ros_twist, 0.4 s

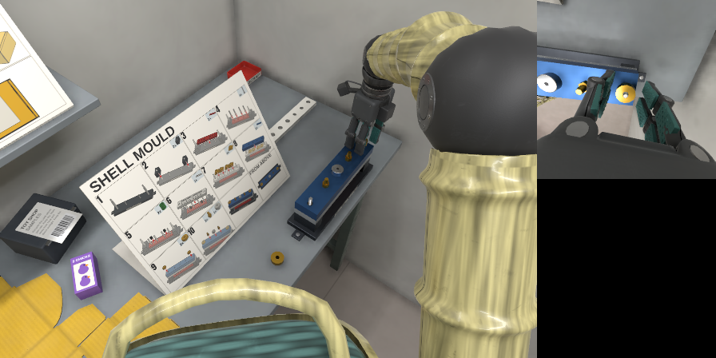R 788 -95 106, -1 0 -100, 82 -57 -1, 48. Camera 83 -4 778, 62 13 -78, 20 -98 0

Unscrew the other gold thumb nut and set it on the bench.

twist: {linear: {x: 0.000, y: 0.001, z: -0.001}, angular: {x: 0.00, y: 0.00, z: 0.00}}
gripper: {position: 0.018}
